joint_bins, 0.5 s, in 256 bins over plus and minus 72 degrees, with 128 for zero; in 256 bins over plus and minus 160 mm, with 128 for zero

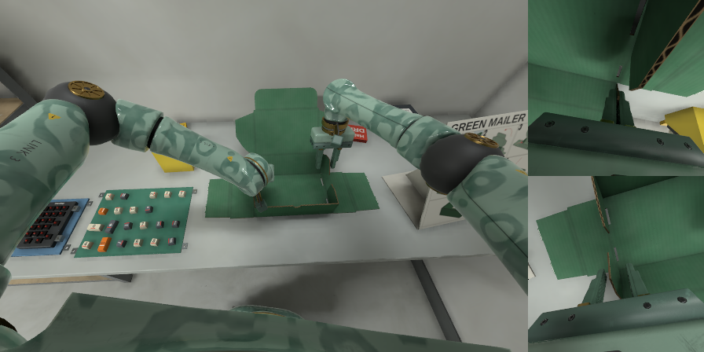R joints 79 9 -83 42 118 -113 61, 566 -144 61, -23 -4 -97, -16 99 -1, 36. L joints 91 16 -122 101 61 -84 141, 517 80 45, 60 9 -80, -15 99 -1, 2. Torso joints 334. Base. Head 6 54. Camera 140 8 561, 58 6 -81, 11 -99 0

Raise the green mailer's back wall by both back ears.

128 128 128 128 128 128 128 83 125 129 129 130 123 122 132 0 127 128 128 128 128 128
